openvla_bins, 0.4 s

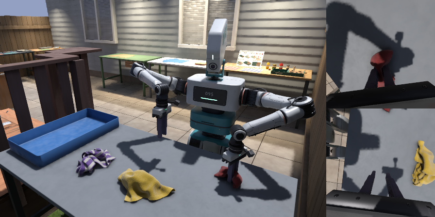R -6 144 1216, 0 95 32, -50 28 -82, 39. L 342 351 1086, 1 93 37, -80 22 -56, 16. Base. Camera 739, -1 -93 -37

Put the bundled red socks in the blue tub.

128 128 128 128 128 128 77 128 113 122 128 128 128 17 128 128 128
